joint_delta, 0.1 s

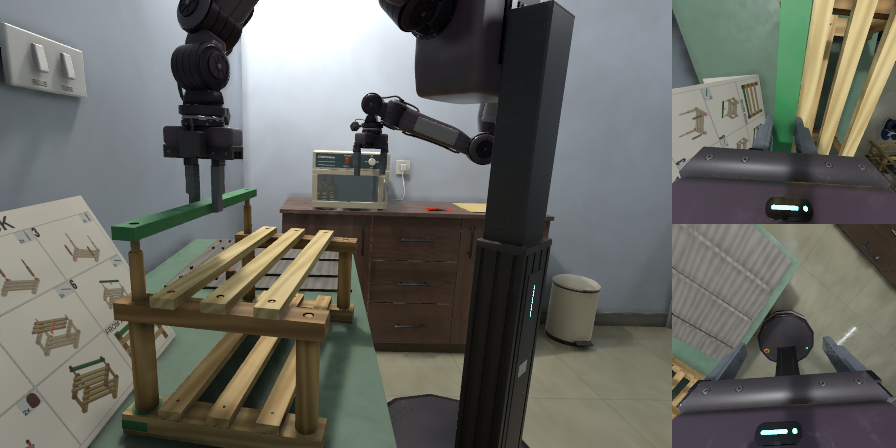R joints 3 0 -36 111 5 -113 32, 376 -13 282, 0 0 -100, 0 -100 0, 110. L joints 44 119 -98 94 -38 17 -158, 119 656 265, 0 0 -100, -77 -63 0, 27. Torso joints 926. Base. Camera -474 917 367, 72 -67 -21, -67 -74 3

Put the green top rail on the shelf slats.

L501485485490516496504474 B500500500
